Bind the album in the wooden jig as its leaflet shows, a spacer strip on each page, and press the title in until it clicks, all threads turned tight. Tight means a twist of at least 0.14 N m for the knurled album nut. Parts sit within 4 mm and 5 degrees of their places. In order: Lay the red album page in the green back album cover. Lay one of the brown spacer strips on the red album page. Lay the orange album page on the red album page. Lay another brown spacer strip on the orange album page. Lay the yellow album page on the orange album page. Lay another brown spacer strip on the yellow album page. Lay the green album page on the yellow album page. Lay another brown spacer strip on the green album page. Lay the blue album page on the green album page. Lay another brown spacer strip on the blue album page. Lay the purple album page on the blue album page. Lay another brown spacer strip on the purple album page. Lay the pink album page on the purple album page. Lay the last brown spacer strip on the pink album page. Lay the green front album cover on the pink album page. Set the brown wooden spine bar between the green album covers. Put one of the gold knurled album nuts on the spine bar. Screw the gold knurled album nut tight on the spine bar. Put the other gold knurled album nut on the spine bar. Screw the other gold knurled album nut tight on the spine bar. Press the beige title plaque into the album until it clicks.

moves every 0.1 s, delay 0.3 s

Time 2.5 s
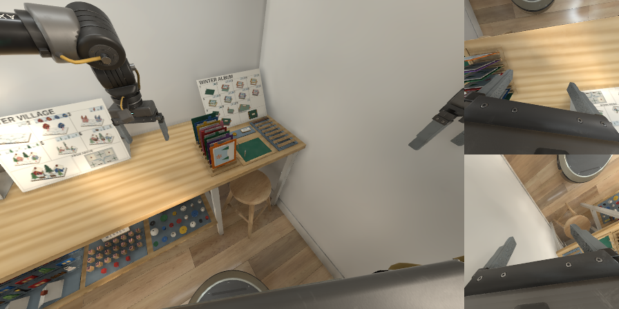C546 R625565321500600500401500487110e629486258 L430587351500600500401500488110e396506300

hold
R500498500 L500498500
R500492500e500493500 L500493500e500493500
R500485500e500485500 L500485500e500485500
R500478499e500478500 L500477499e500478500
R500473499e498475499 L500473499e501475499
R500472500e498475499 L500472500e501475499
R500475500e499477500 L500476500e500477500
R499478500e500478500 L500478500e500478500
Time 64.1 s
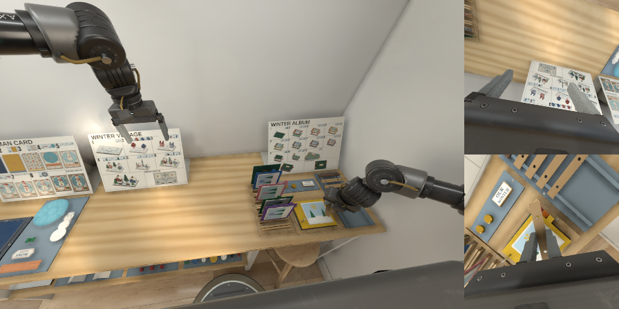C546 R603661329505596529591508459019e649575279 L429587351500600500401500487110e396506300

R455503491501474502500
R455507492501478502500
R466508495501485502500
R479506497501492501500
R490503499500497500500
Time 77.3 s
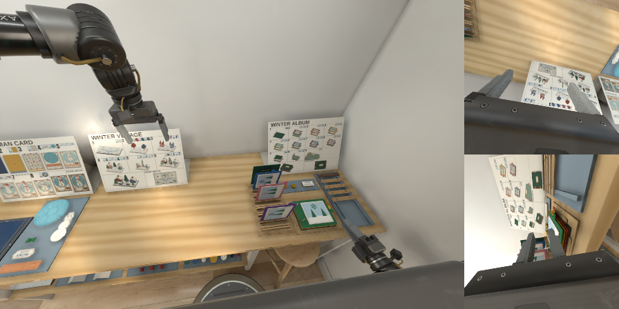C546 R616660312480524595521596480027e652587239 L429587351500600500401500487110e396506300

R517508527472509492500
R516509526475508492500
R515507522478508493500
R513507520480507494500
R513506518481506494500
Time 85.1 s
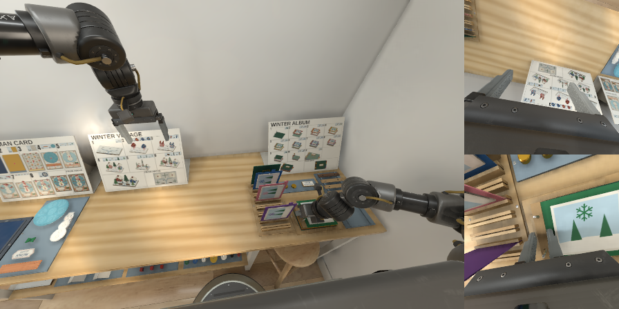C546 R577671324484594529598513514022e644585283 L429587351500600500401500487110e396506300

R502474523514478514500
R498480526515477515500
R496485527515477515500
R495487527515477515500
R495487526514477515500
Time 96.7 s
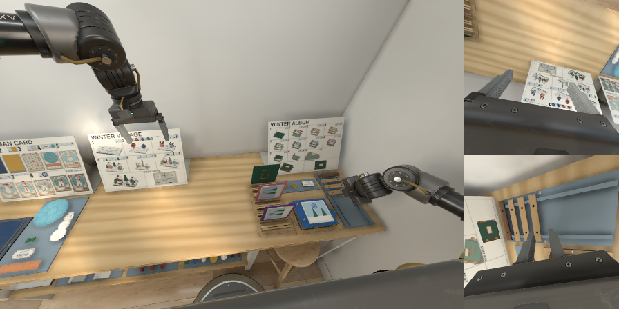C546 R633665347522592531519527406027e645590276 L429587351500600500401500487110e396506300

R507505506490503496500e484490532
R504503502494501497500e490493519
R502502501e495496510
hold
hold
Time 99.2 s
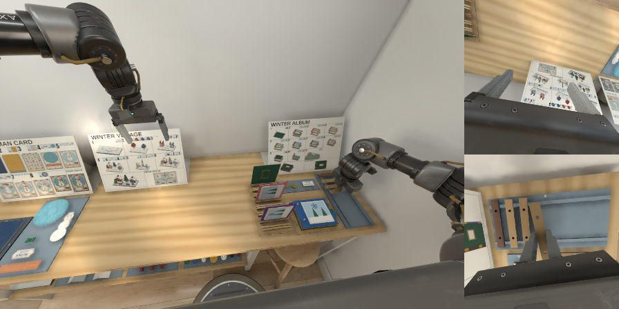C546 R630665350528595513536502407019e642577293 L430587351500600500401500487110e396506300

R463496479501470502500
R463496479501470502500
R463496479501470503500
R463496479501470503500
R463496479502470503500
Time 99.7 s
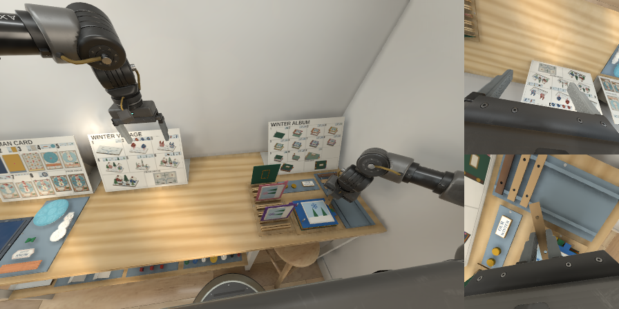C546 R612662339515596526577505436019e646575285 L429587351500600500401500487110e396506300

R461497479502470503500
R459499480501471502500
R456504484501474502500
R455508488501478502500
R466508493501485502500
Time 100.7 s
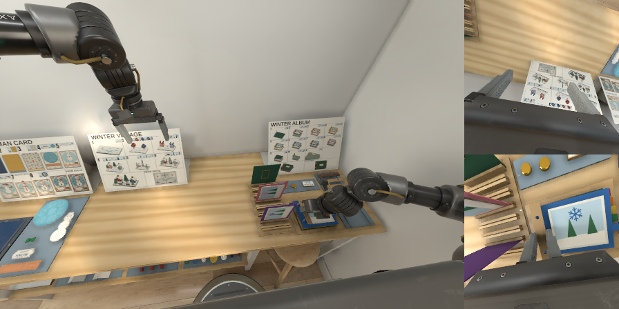C546 R577664325485595529599512511019e644582286 L430587351500600500401500487110e396506300

hold
hold
R501501500
R501503500
R501505500
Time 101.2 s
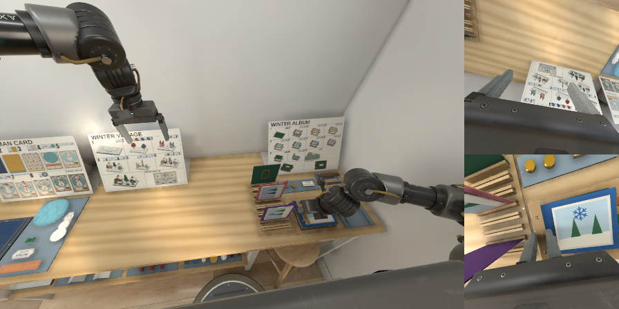C546 R576664324485595529599512512019e644582286 L429587351500600500401500487110e396506300

R500506500
R500506500
R500506500
R500504500
hold
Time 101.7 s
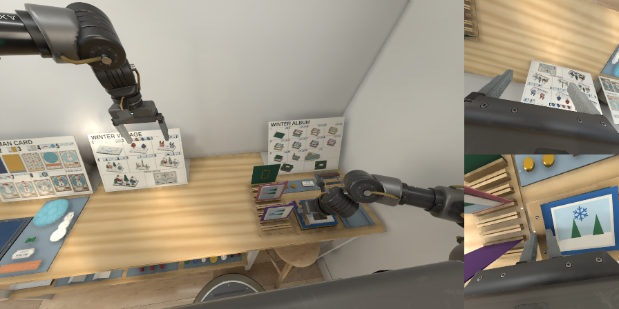C546 R576666325485595529599512512019e644583285 L429587351500600500401500487110e396506300

hold
R500507500
R500512500500500501510
R500511499500500500507
hold
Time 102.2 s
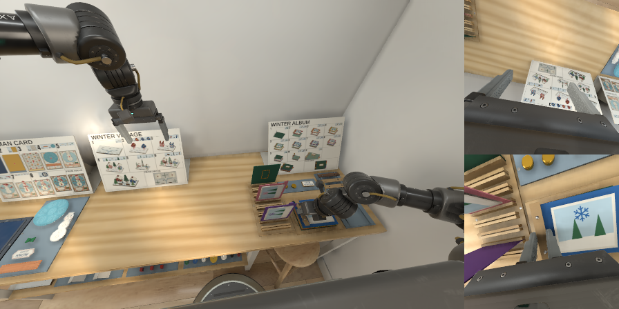C546 R576668325485594529599512512019e644584285 L429587351500600500401500487110e396506300

hold
R500497500500500501493
R504488501502497502500
R508479502504493504500
R510474502507488508500
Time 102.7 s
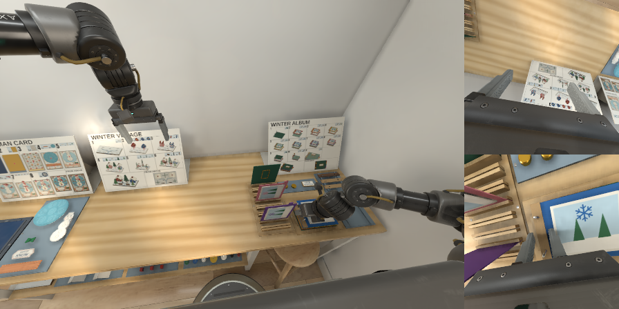C546 R576671324485594529599512512029e644585284 L429587351500600500401500487110e396506300

R508473502511483512500
R505476502513479514500
R502480501514478514500
R499485501514478514500
R498487501514479514500
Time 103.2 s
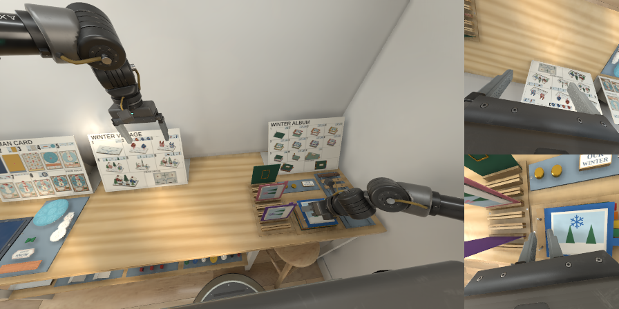C546 R580659325464587535591523535022e653572271 L429587351500600500401500487110e396506300

R498490500512481513500
R499491499511483512500
R499491498511483511500
R498491498511482512500
R496491498512480513500
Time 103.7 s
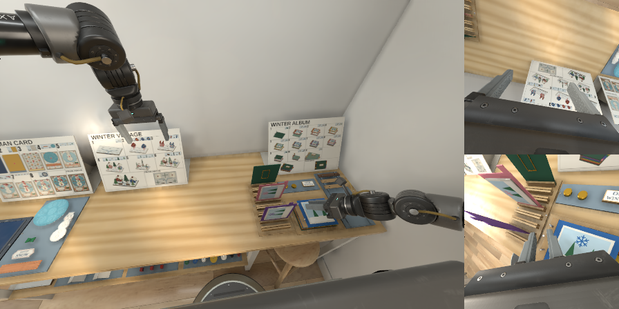C546 R579653326435567535567529569022e656565264 L429587351500600500401500487110e396506300

R495491497513479514500
R494491496513478514500
R492491495513478514500
R489492495513479514500
R485494495513479514500
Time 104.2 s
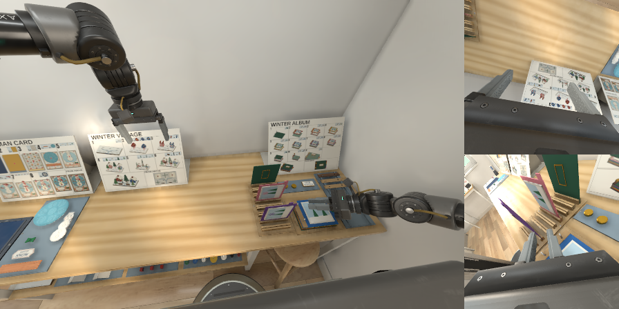C546 R577649324413544520533523592022e655570266 L429587351500600500401500487110e396506300

R483496494512480513500
R483497494510483511500
R487498495507488508500
R491499497504492505500
R496500499502496502500
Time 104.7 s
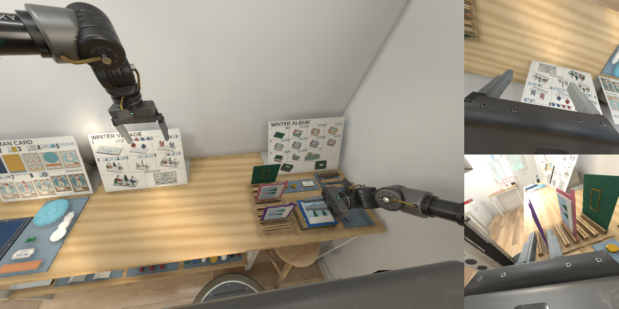C546 R571646321402522495496505600022e649580275 L429587351500600500401500487110e396506300

R498500499
R500500499501499500500
hold
R500500500500500500500
hold
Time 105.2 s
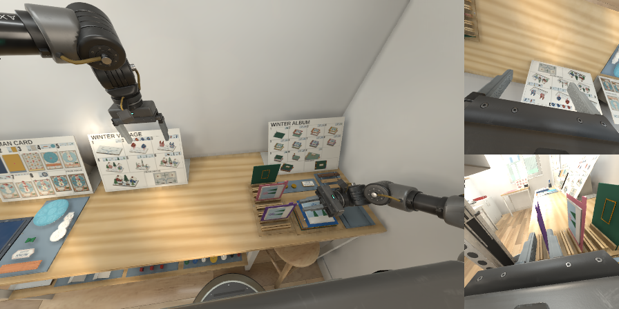C546 R568646321402517488488500599022e647582279 L429587351500600500401500487110e396506300

hold
R489501499
R478503497
R472504496
R475504497
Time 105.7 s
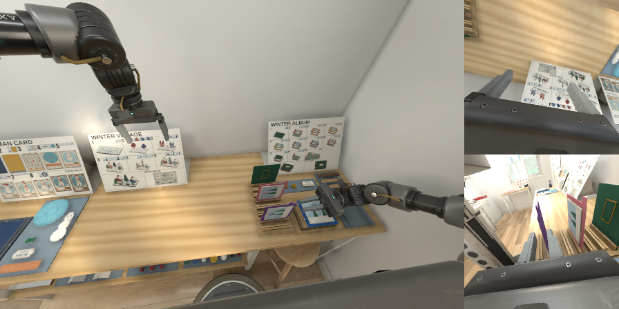C546 R567646321402517488488500599022e647583279 L429587351500600500401500487110e396506300

R484503498
hold
hold
R500500500500500500478
hold
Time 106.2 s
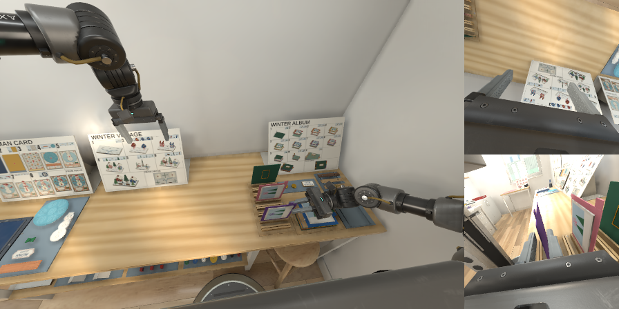C546 R557648319402517488488500599022e645587280 L430587351500600500401500487110e396506300

hold
hold
hold
hold
hold
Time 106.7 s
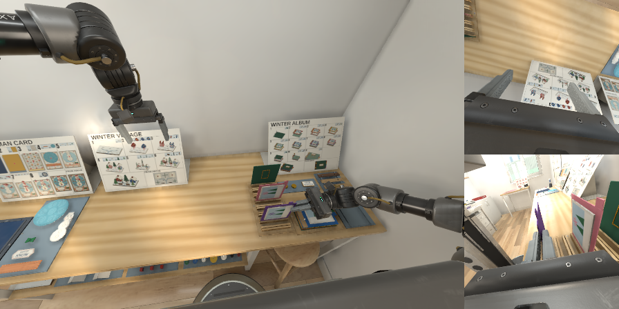C546 R557648319402517488488500599004e645587280 L429587351500600500401500487110e396506300

hold
R503487500
R509473501
R523465502500501500500
R536464501500504500500
R542473495500512500500
R541483487500521501500
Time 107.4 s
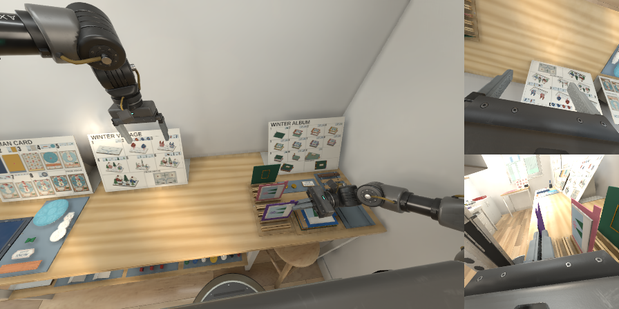C546 R560641320402518488488500599004e648581277 L429587351500600500401500487110e396506300

R536491481500527501500
R532495479500530501500
R530498481499531503500
R530500484496530505500
R529503491492526511500
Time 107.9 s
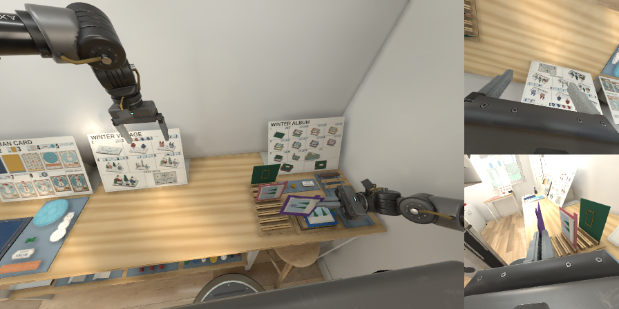C546 R579631315403518517518500598004e657561260 L429587351500600500401500487110e396506300

R527505497489522516500
R524508502487519520500
R522509505485517523500
R520509507485515524500
R519510507485514524500
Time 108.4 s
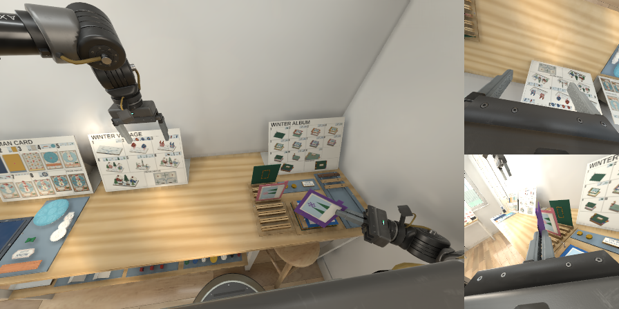C546 R593632310418510556557518580004e657563256 L429587351500600500401500487110e396506300

R518511507485514524500
R516513507485515524500
R514515507485515524500e493529487
R512518507485515524500e493527480
R509520505485514523500e493525478
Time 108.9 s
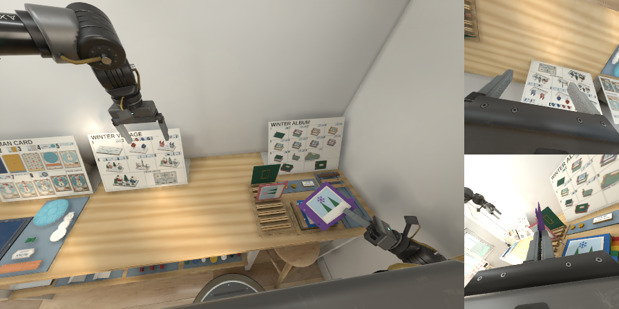C546 R603636313433497574558560555004e655579254 L429587351500600500401500487110e396506300

R505522504486513522500e492523479
R501523503487512519500e492522481
R498523502488511517500e491521481
R495525502488511517500e490521479
R494527502488511518500e487524478
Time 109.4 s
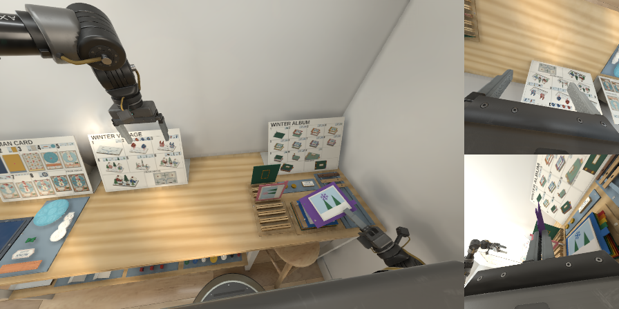C546 R608646316454495589538589525004e651591245 L429587351500600500401500487110e396506300

R495524501491508514500e488521483
R497517500495505508500
R499510500497502503500
R500506500
hold
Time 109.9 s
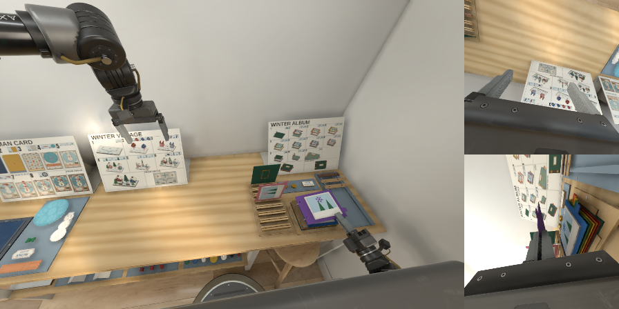C546 R606658317470501595514599503004e646601236 L429587351500600500401500487110e396506300

R499501500500500501500
R499499500
hold
hold
R500501500501500499500
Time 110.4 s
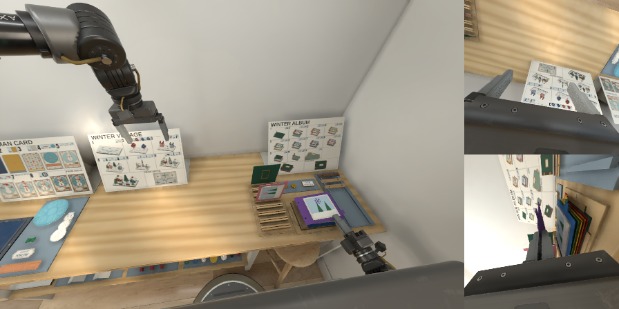C546 R605660317471502596512599501004e645602236 L429587351500600500401500487110e396506300

R500503499
R500505499502500500500
R500505500
R500506500
R500505500
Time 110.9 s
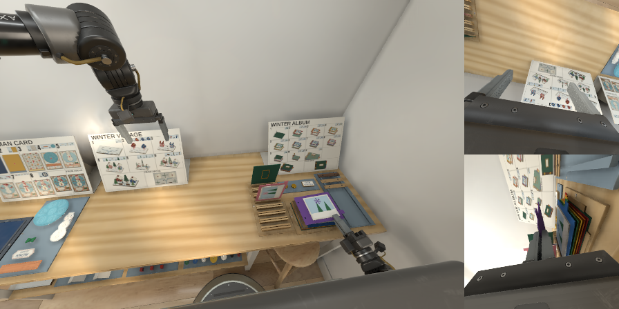C546 R605661317471502596513599502004e644603235 L429587351500600500401500487110e396506300

R500504500
R500502500
hold
R500500500
hold
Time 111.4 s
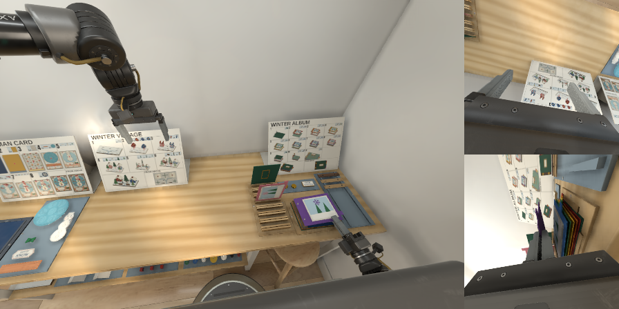C546 R606663317471500596512599503004e643606235 L429587351500600500401500487110e396506300

R500500500
R500504500500500498500
R499508500500500496510
R499507500
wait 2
R502500499
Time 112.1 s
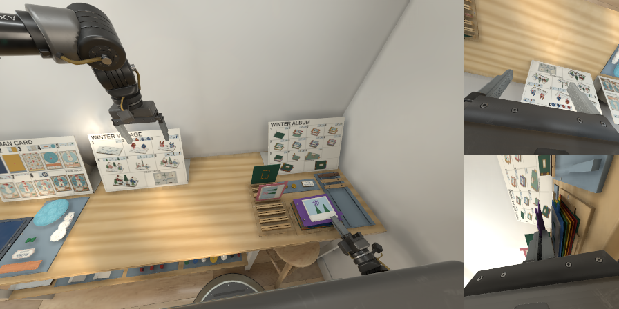C546 R605665317471501596516599503012e642607235 L429587351500600500401500487110e396506300

R509500494
R518499488499500500513
R522492486495502498500
R521484488490504497500
R517475495483506495500
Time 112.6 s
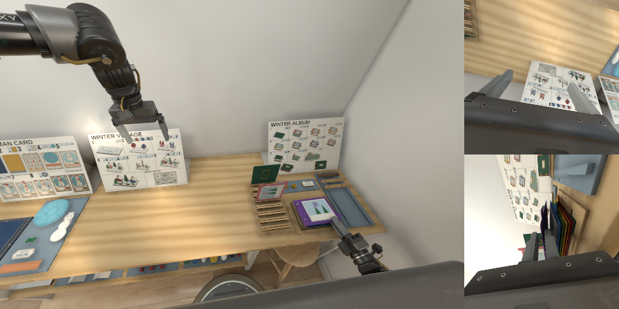C546 R608666316471502596516599503014e643606234 L429587351500600500401500487110e396506300

R512472503477508493500
R510481516473509492500
R510494528472509492500
R512504538473509492500
R514510541474509492500
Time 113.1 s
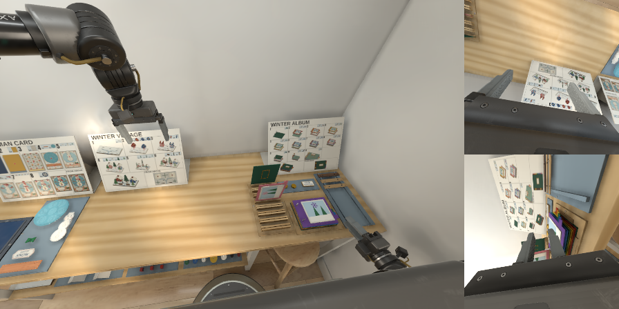C546 R616656313482529594522594475027e655578244 L429587351500600500401500487110e396506300

R514510537477508493500
R513508532480507494500
R511507527482506495500
R511507526483505495500
R511507525483505495500
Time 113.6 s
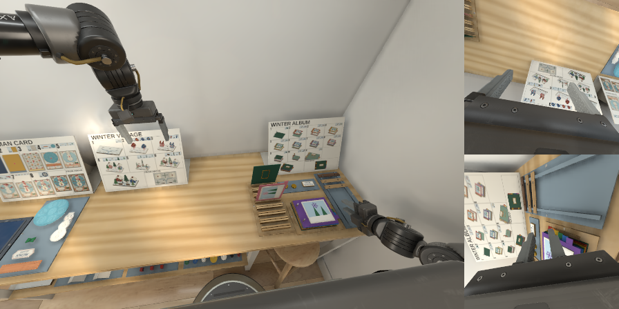C546 R622659331500567574526572435027e657563258 L429587351500600500401500487110e396506300

R511508525482506495500
R512508526482506494500e483548527
R512509529480507494500
R512509533477507493500
R511511533475508493500
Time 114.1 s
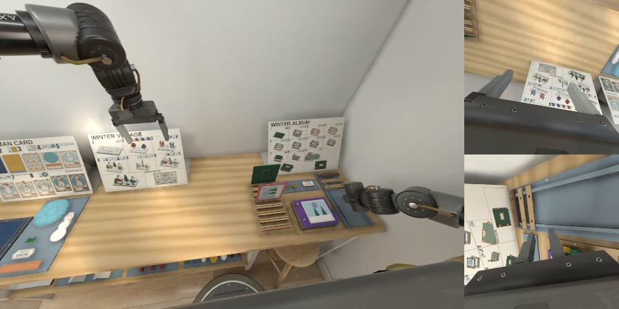C546 R628662345513584552523548416027e653578265 L429587351500600500401500487110e396506300

R512512530475508493500e451515578
R510510522479506494500e458498566
R509506512486504495500e470492545
R505504504492502497500e482494525
R503503500496501498500e491496513
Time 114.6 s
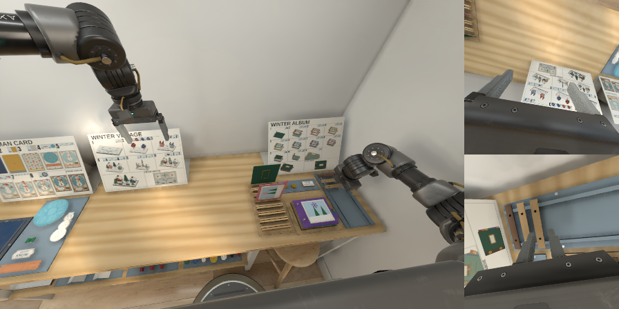C546 R635667361527595515514511402027e633591296 L429587351500600500401500487110e396506299

R502502500
hold
hold
hold
hold
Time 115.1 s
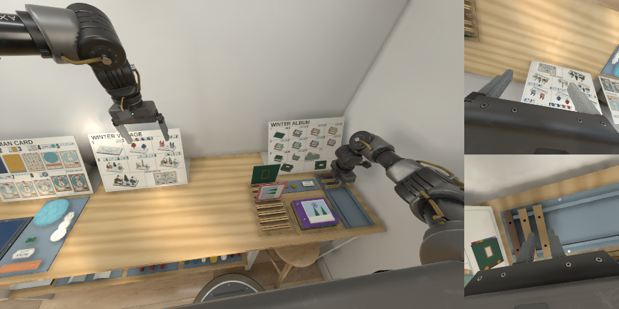C546 R637669363531595504512501401027e628589304 L429587351500600500401500487110e396506300

R500509499
R500518500
R500521500499500500500
R500516501
R500509500
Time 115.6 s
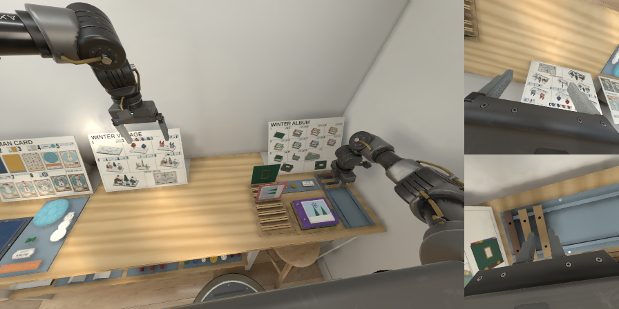C546 R637671363531595504512500401027e628591304 L429587351500600500401500487110e396506300

R499504499501500500473
R499502499
hold
hold
R500499500
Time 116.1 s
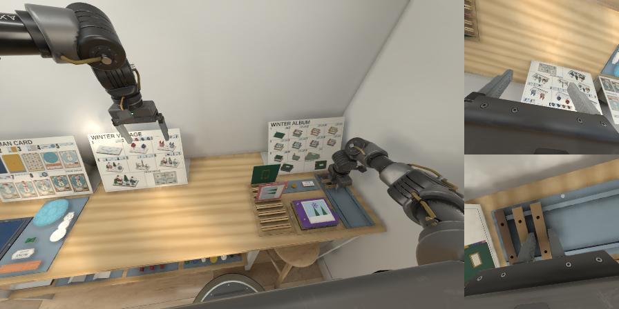C546 R637677363531595504512500401020e626593304 L429587351500600500401500487110e396506300

R500488500
R499476499500498500500e508486500
R491469493500491501500e517480493
R480472485500483501500e524477486
R472481478501476501500e526480480
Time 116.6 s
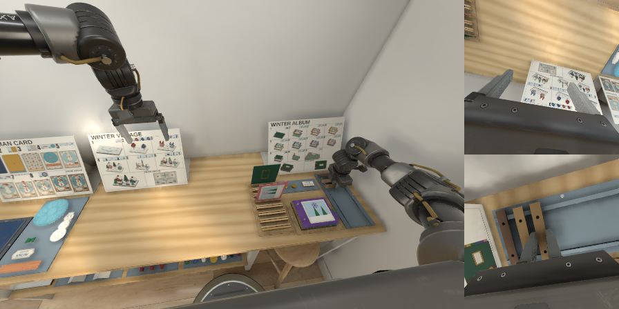C546 R637673363531595504513500401019e628590303 L429587351500600500401500487110e396506300

R468490474501472502500e525480478
R465495472501470503500e522482478
R464497472500470503500e519487479
R464497473501470503500
R464496473501470503500
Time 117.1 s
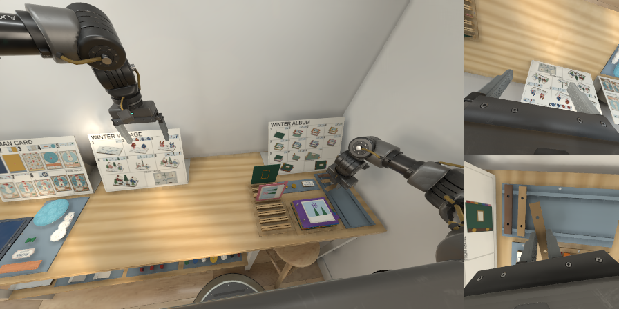C546 R624664353525595518550503413019e640580294 L429587351500600500401500487110e396506300

R464496472501470503500
R464496472501470503500
R464496472501470503500
R463496473501470502500
R461497473502470502500
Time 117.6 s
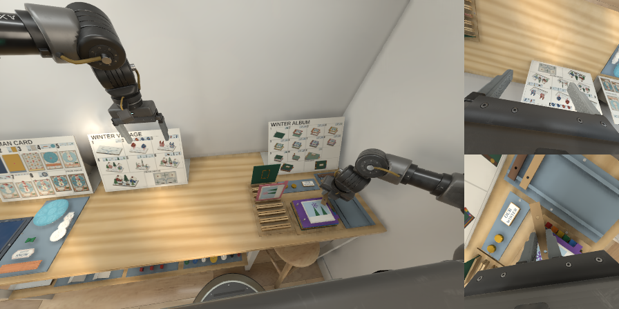C546 R606662339509596528586507449019e646577285 L429587351500600500401500487110e396506300

R459499475502471503500
R457503480501474503500
R456507486501478502500
R466508492501485501500
R479506496500491501500
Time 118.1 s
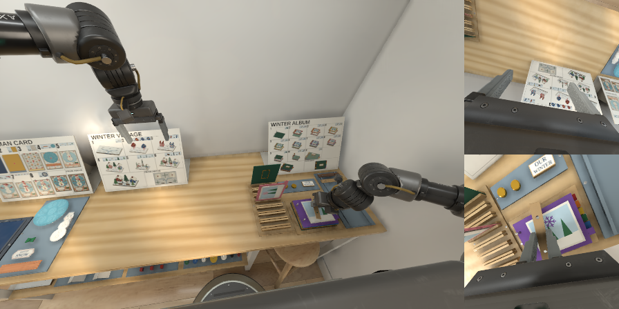C546 R586661327491595531599511496019e647578282 L429587351500600500401500487110e396506300

R490503498
R495501499500499500500
hold
hold
hold
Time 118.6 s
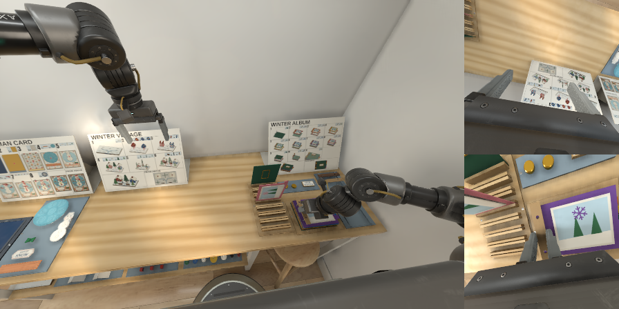C546 R576664325485594529599512511019e644583285 L429587351500600500401500487110e396506300

R500502500
R500504500500499500500
R500505499
R500505500
R500506500
R500506500
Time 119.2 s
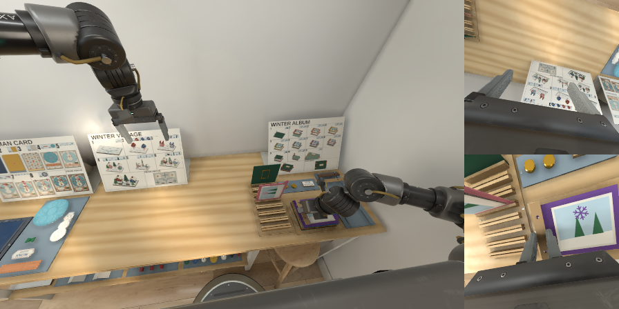C546 R576665325485595529599512512019e644584285 L429587351500600500401500487110e396506300

R500505500
R500502500
hold
hold
R500504500
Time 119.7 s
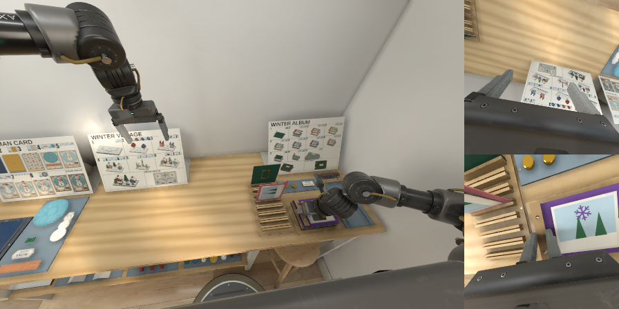C546 R576667325485594529599512512019e644585284 L429587351500600500401500487110e396506300

R500507500500500500510
R500506500500500500507
hold
hold
R501498500500500501496
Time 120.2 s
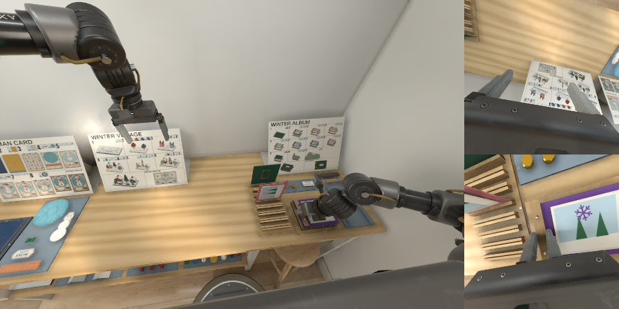C546 R576669325485594529599512512019e643586284 L429587351500600500401500487110e396506300

R504489500502497502500
R508479502504494504500
R509474506507488508500
R507473510511482512500
R503477513513479514500
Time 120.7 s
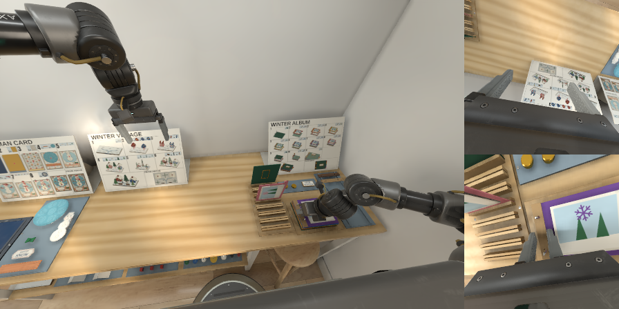C546 R577667325483594530598513515022e646582281 L430587351500600500401500487110e396506300

R500481515514478514500
R498486516514478514500
R498488515514479514500
R497490513512481513500
R498492510511483511500
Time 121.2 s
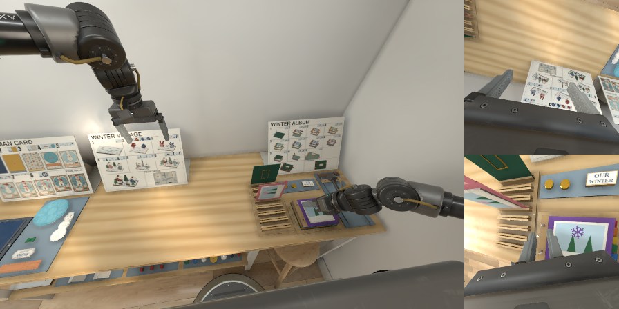C546 R579656330455581537584526547022e654570269 L429587351500600500401500487110e396506300

R496492510511483511500
R496492511511482512500
R494491512512481514500
R494491512513480514500
R492492511513479514500
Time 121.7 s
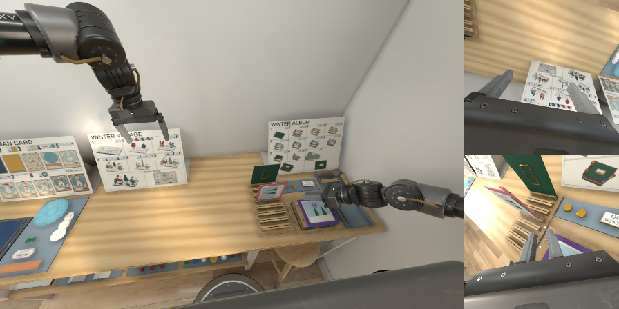C546 R578651336428562532558528577022e653572269 L429587351500600500401500487110e396506300

R491493510513478513500
R487494509513478514500
R483494508513479514500
R481496506512480513500
R481497505510483511500
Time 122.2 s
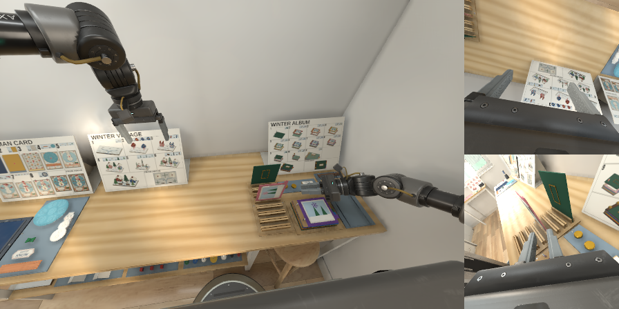C546 R574647342408537513520518596022e647582280 L429587351500600500401500487110e396506300

R486498503507488507500
R491498502505492504500
R496499500502496502500
R498500499501498501500
hold
